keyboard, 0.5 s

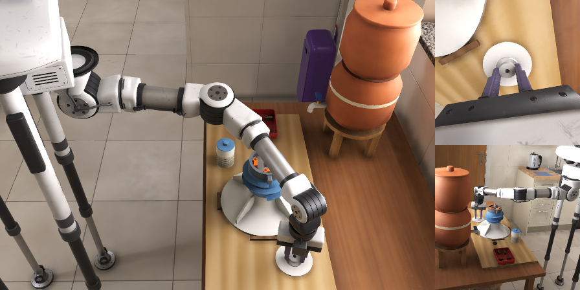R 213 1035 598, -1 100 0, 98 1 -20, 30. Camera 1078, 0 72 70, 100 -1 0

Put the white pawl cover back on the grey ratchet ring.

> a4 r88 w12 x10
